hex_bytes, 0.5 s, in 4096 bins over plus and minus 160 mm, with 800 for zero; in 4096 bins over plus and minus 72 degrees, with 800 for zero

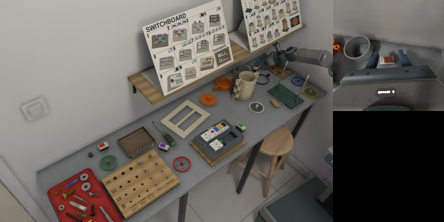R 593 1116 1455, -62 61 49, 62 1 78, 56. Base. Camera 1182, 0 74 68, 100 0 0

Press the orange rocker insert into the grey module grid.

7CE7D87E17FC7F38057DF800800800
